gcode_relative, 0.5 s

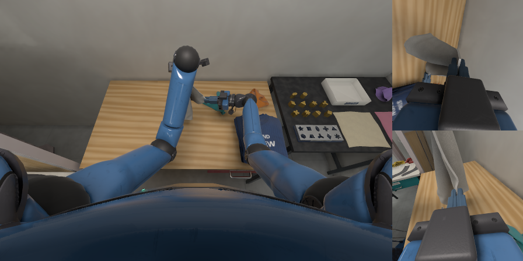R 628 -58 1072, 22 95 -23, 98 -21 5, 3. L 623 81 1272, 62 24 -75, 77 0 64, 7. Base. Head 0 63. Camera 94 0 1743, 45 0 -89, 0 -100 0

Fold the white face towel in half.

T1 G91 G1 X0.1 Y10.2 Z-8.4 A3.9 B1.7 C0.2 S0.0
T2 G91 G1 X0.2 Y-7.6 Z6.1 A1.2 B-0.5 C0.8 S5.0
